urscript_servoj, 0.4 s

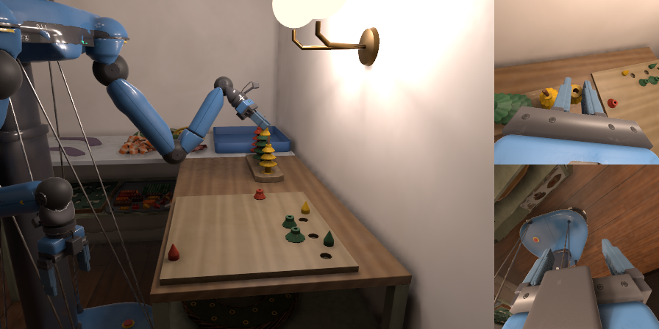R joints 5 -38 143 0 -105 0, 202 -227 763, 0 0 -100, -8 -100 0, 94. L joints 39 27 119 31 -103 158, 567 459 1041, 76 -4 -65, -5 -100 1, 23. Torso joints 585. Base. Camera 794 -829 1276, -22 93 -29, 97 23 1
servoj([0.0902, -0.6620, 2.4941, -0.0027, -1.8345, -0.0070]) # right
rq_move(0) # right
servoj([0.6735, 0.4682, 2.0808, 0.5494, -1.7894, 2.7611]) # left
rq_move(193) # left
set_torso([0.585])
set_base([0.000, 0.000, 0.0000])

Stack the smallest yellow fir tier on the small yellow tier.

servoj([0.0929, -0.6618, 2.4938, -0.0027, -1.8346, -0.0095]) # right
servoj([0.7459, 0.5240, 1.9614, 0.5134, -1.7175, 2.7418]) # left
rq_move(254) # left
set_base([0.000, 0.000, -0.0001])
